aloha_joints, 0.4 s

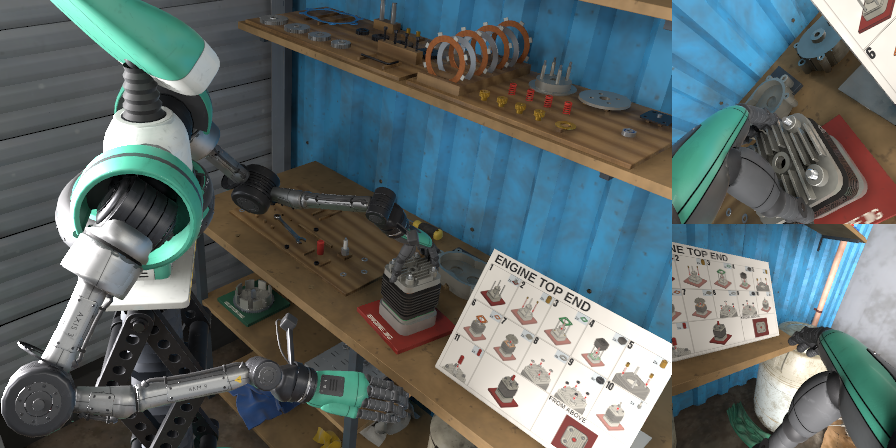R joints -42 36 9 129 -3 -25 67, 384 -293 165, 51 29 -81, 84 -38 39, 96, tips 15 -21 118, 21 115 119, 4 116 120, -12 116 116, -28 111 97. L joints 35 13 -40 85 1 -85 57, 559 103 157, -2 0 -100, -93 -36 2, 96, tips 15 9 124, 21 -106 123, 4 -105 125, -13 -105 122, -28 -102 104. Torso joints 445. Base. Camera 184 -1098 1038, 13 84 -52, 99 -12 5
[0.614, 0.224, -0.694, 1.475, 0.014, -1.485, 0.990, 1.00, 0.015, 0.009, 0.124, 0.021, -0.106, 0.123, 0.004, -0.105, 0.125, -0.013, -0.105, 0.122, -0.028, -0.102, 0.104, -0.725, 0.623, 0.155, 2.253, -0.046, -0.441, 1.175, 1.00, 0.015, -0.021, 0.118, 0.021, 0.115, 0.119, 0.004, 0.116, 0.120, -0.012, 0.116, 0.116, -0.028, 0.111, 0.097, 0.445, 0.000, 0.000, 0.000]

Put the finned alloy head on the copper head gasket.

[0.614, 0.223, -0.694, 1.472, 0.015, -1.483, 0.989, 1.00, 0.015, 0.012, 0.123, 0.021, -0.109, 0.122, 0.004, -0.107, 0.125, -0.013, -0.107, 0.121, -0.028, -0.104, 0.103, -0.725, 0.623, 0.156, 2.253, -0.047, -0.441, 1.175, 1.00, 0.015, -0.021, 0.118, 0.021, 0.115, 0.119, 0.004, 0.116, 0.120, -0.012, 0.115, 0.117, -0.028, 0.113, 0.096, 0.445, 0.000, 0.000, 0.000]
